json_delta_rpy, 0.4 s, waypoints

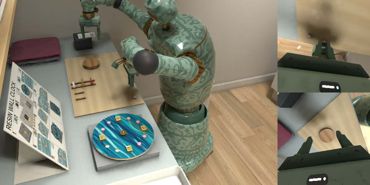R 502 -321 163, 1 0 -100, -92 40 -1, 80. L 376 73 64, -1 1 -100, 0 -100 -1, 14. Base. Camera 676 1110 820, -25 -76 -60, -95 31 1

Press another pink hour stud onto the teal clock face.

{"right": {"position": {"x": 0.1, "y": 0.2, "z": 0.0}}, "left": {"position": {"x": 25.9, "y": 60.1, "z": 46.5}, "rotation": {"roll": 0.1, "pitch": 0.1, "yaw": 0.0}, "grip": 0.00}, "base": {"forward": 0.0, "left": -0.1, "turn_left": 0.0}}
